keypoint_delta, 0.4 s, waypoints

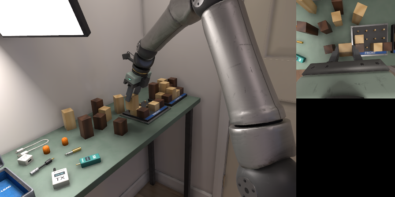R -82 330 848, -33 92 23, 58 0 82, 39. Base. Camera 462, -2 37 93, 100 5 0

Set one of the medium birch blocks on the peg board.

R555512567523501530477500468 B499500500
